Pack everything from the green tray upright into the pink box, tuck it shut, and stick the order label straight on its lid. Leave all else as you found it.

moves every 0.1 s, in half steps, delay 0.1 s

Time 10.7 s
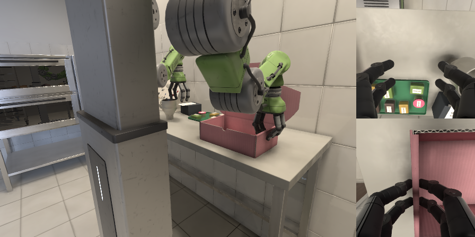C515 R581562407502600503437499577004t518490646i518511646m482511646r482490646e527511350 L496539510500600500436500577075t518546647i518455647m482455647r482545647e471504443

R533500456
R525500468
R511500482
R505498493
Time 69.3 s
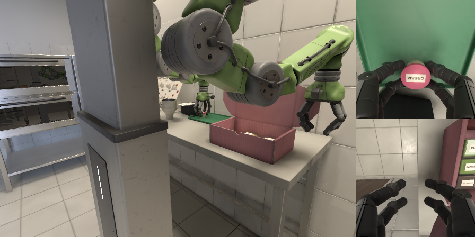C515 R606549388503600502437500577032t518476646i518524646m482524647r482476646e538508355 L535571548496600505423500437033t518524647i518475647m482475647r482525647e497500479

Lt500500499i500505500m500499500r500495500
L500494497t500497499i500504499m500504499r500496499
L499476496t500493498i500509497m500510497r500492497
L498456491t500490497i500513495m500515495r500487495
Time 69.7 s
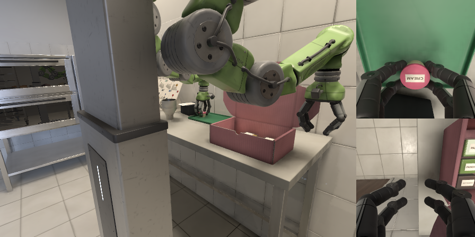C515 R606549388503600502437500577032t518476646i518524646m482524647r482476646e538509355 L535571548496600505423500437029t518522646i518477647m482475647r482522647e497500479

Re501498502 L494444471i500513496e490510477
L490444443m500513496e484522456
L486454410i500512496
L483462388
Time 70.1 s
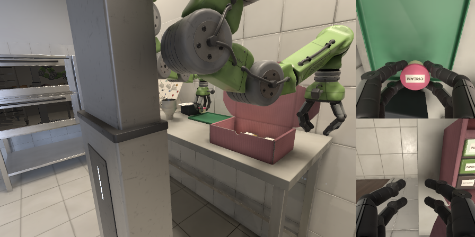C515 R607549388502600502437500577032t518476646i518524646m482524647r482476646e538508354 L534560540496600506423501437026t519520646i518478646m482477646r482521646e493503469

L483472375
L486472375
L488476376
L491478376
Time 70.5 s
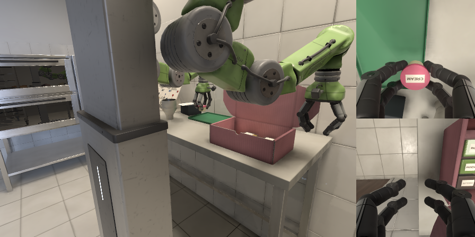C515 R606549388503600502437500577032t518476646i518524646m482524647r482476646e538508355 L531554516496600507423501437026t519520646i518479646m482477646r482521646e485506450

L493478375e460500426
L497478374e463508435
L506480374e468508444
L514482375e471504454
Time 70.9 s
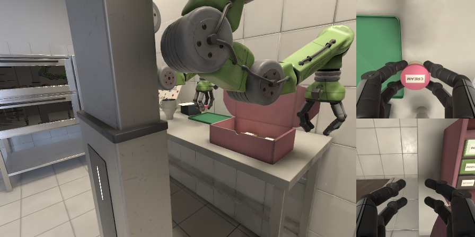C515 R607549388503600502437500577032t518476646i518524646m482524647r482476646e538508355 L530549490496600507423501437026t519520646i518479646m482477646r482521646e476508436

L524484377e480498464
L534486379e488496474
L542490383e501492483
L553494386e514492488
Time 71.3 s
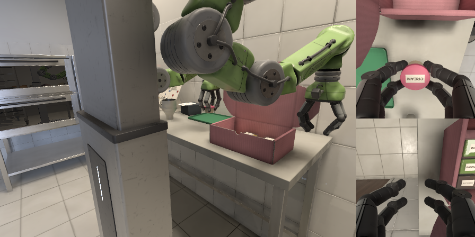C515 R607549388502600502437500577032t518476646i518524646m482524647r482476646e538508355 L536546466496600507423501437026t519520646i518479646m482477646r482521646e473507429

L562504394e532496494
L568518405497498500500e543502495
L555540429
L538556455
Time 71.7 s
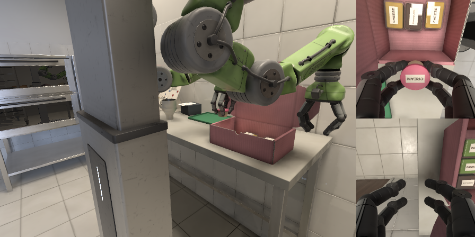C515 R607549388503600502437500577032t518476646i518524646m482524647r482476646e538508355 L549548446495600506423500436026t519520646i518479646m482477646r482521646e480508428

L516570479e505528496
L503574492
L497570497
L499560498
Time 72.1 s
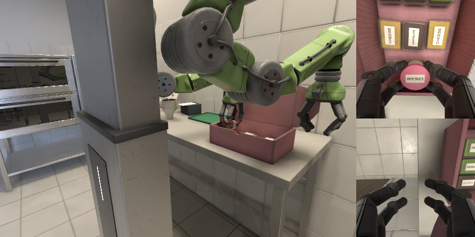C515 R607549388503600503437500577032t518476646i518524646m482524647r482476646e538508355 L552562442495600506423500436026t519520646i518479646m482477646r482521646e480514428

L502546496
L505532493
L503516495
hold
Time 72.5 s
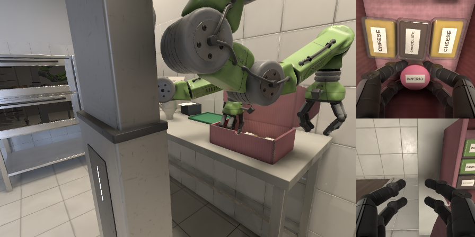C515 R607549388502600503437500577032t518476646i518524646m482524647r482476646e538508355 L553571441495600505423500436026t519520646i518479646m482477646r482521646e480517428

hold
hold
hold
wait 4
R478498511 Lt500495499i500507498m500508498r500493498
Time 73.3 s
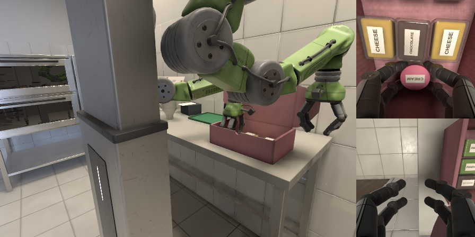C515 R607549388502600503437500577032t518476646i518524646m482524647r482476646e538508355 L553571441496600505423500436025t519520646i518479646m482477646r482521646e480517428

R456498522 L497496500t500499500i500501500m500501500r500499500
R437496531 L497474500t500501500i500499500m500499500r500501500
R429498534 L497444500t500501500i500499500m500499500r500501500
R497502500 L497500500t500502500i500499500m500498500r500502500
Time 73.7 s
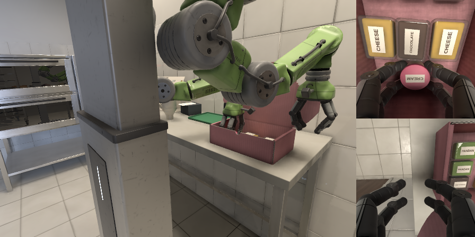C515 R602548390503600503437500578032t518476646i518524646m482524647r482476646e535509354 L553570441496600505423500436029t519522646i518477646m482475646r482523646e480517428

Lt500502500i500498500m500498500r500502500
R499500498500500500500 L500500500t500507500i500494500m500494500r500506500
Li500494500r500506500
R496498498
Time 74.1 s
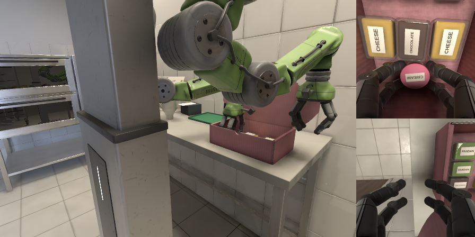C515 R602548391503600503437500577032t518476646i518524646m482524647r482476646e535509354 L553571441496600505423500436040t519528647i518472647m482471646r482528646e480517428

R497500500 Lt500502500i500497500m500498500r500503500
R504502502
R511500504 Lt500501500
R514500504e515508508
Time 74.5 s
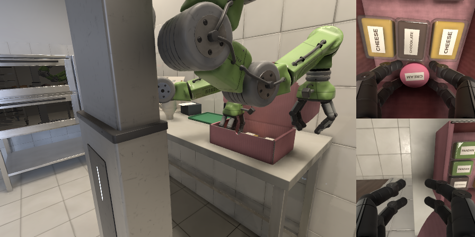C515 R603548391503600503437500577032t518476646i518524646m482524647r482476646e536508354 L553570441496600505423500436045t519530647i518469647m482469646r482531646e480517428

R511498504
hold
hold
hold
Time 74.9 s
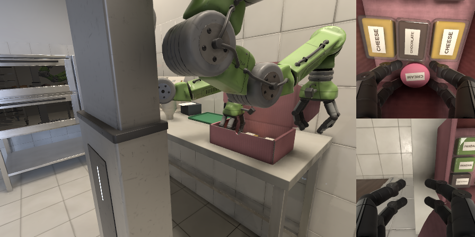C515 R605548391503600503437500577032t518476646i518524646m482524647r482476646e538509355 L553570441496600505423500436045t519531647i518469647m482469646r482531646e480518428

hold
Re500504500 Le497494500
R498494501e500500500 L499494498e497490500
R498482501e500486500 L497482500e500482500
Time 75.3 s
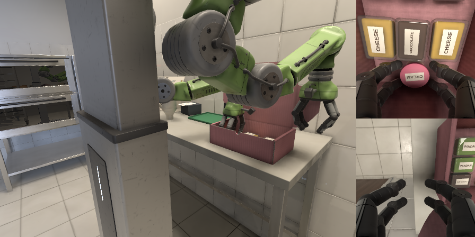C515 R605548392503600503437500577032t518476646i518524646m482524647r482476646e538509355 L553570441496600505423500436045t519531647i518469647m482469646r482531646e480517428

R497466500e501472502 L497466500e500474500
R496456498e501462502 L497456500e503464500
R499456498e501460502 L497456500e503460500
R499458498e501460502 L499458498e501460502
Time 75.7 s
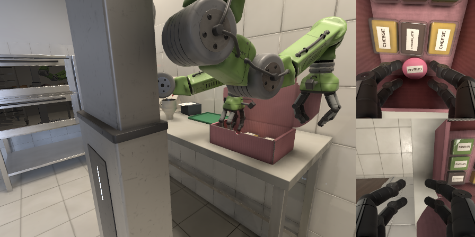C515 R604540391503600503437500577032t518476646i518524646m482524647r482476646e538502355 L553562441496600505423500436045t519531647i518469647m482469646r482531646e480510428

R499460498e500460500 L499460498e500462500
R497460500e500460500 L499462498e500462500
R498460501e500462500 L498462501e500460500
R497462500e500464500 L498462501e500462500
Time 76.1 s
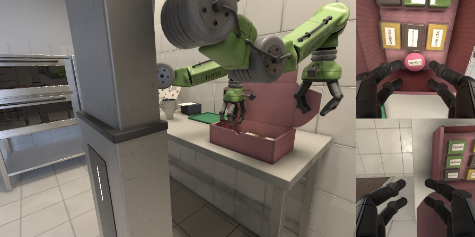C515 R605532392503600503437500577032t518476646i518524646m482524647r482476646e538494355 L553554441496600505423500436045t519531647i518469647m482469646r482531646e480502428

R497462500e500464500 L497462500e500464500
R497462500e500464500 L497464500e500464500
R497466500e500466500 L497468500e500464500
R499480498e497474500 L499480498e497472500
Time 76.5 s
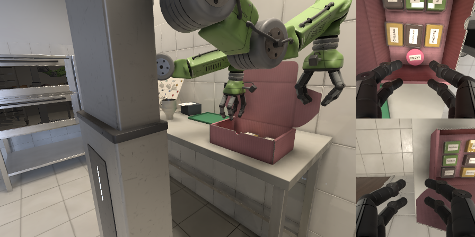C515 R604525392503600503437500577032t518476646i518524646m482524647r482476646e538487355 L553547441496600505423500436045t519531647i518469647m482469646r482531646e480494428

Re500490500 L499492498
Re500498500 Le500498500
hold
Re500498500 Le498498501
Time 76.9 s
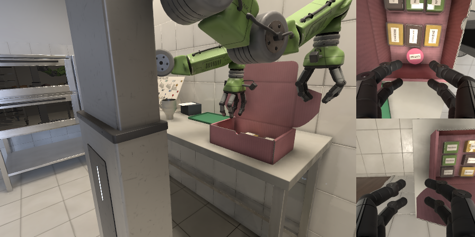C515 R605524391503600503437500577032t518476646i518524646m482524647r482476646e538485355 L553546441496600505423500436045t519531647i518469647m482469646r482531646e480493428

R497498500
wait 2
R488508505
R475526514
R463546521
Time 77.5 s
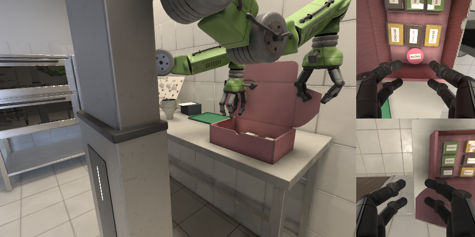C515 R603526393503600502437500577032t518476646i518524646m482524647r482476646e537487355 L553546441496600505423500436045t519531647i518469647m482469646r482531646e480492428

R454558523
R451566523
R453568519
R456568514
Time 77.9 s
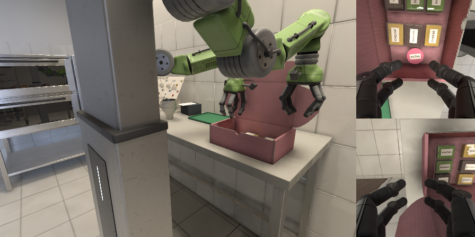C515 R594540397503600502437500577032t518476646i518524646m482524647r482476646e531495352 L553546441496600505423500436045t519531647i518469647m482469646r482531646e480492428

R460568508
R468566506
R481560503
R490552501
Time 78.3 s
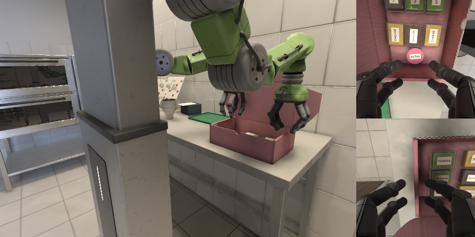C515 R587554399503600502437500577032t518476646i518524646m482524647r482476646e527501349 L553546441496600505423500436045t519531647i518469647m482469646r482531646e480492428

R497546500
R499532498
hold
hold
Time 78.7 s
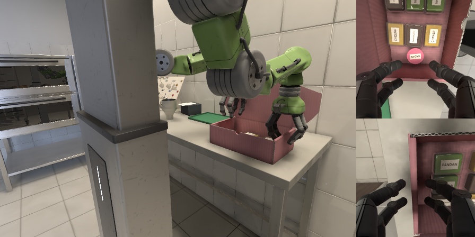C515 R587561399503600502437500577032t518476646i518524646m482524647r482476646e526503349 L553546441496600505423500436045t519531647i518469647m482469646r482531646e480492428

R497498500
Rm500499500
Rt500504500i500495500m500495500r500504500
hold
Rt500504500m500495500r500504500
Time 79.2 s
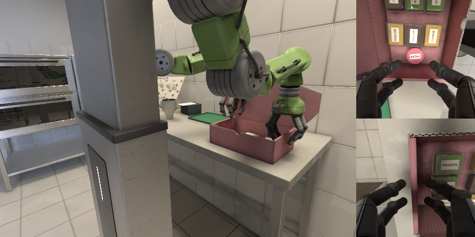C515 R587560399503600503437500577028t518478646i518522646m482521647r482478646e526503349 L553546441496600505423500436045t519531647i518469647m482469646r482531646e480492428

R497498497t500504500i500495500m500495500r500504500
Rt500504500i500495500m500495500r500504500
Rt500504500i500495500m500495500r500504500
Rt500504500i500495500m500495500r500504500
